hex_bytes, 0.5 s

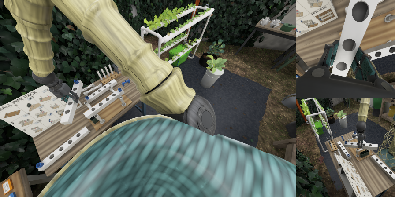R -550 599 392, 0 100 1, 99 0 14, 46. Base. Camera 853, 0 83 55, 100 0 0

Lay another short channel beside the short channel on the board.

8D19CA8328077F8C9EAE6800800800
